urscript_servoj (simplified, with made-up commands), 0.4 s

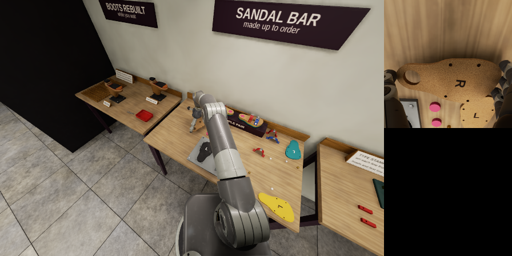R joints -8 72 -1 48 -18 70 20, 793 93 860, 0 0 -100, 84 -54 0, 152, tips 0 -109 165, 30 103 170, 0 109 166, -30 103 169. Torso joints 835. Base. Camera 16 156 1701, 65 -1 -76, -1 -100 0
servoj([-0.1346, 1.2601, -0.0202, 0.8434, -0.3150, 1.2201, 0.3571])
rq_move(0)
set_thumb([0.000, -0.109, 0.165])
set_index([0.030, 0.103, 0.170])
set_middle([0.000, 0.109, 0.166])
set_ring([-0.030, 0.103, 0.169])
set_torso([0.835])
set_base([0.000, 0.000, 0.0000])

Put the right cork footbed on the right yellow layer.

servoj([-0.1368, 1.2640, -0.0205, 0.8357, -0.3157, 1.2246, 0.3578])
set_thumb([0.000, -0.103, 0.169])
set_index([0.030, 0.102, 0.171])
set_middle([0.000, 0.101, 0.171])
set_ring([-0.030, 0.102, 0.169])
set_base([-0.037, 0.001, -0.0305])
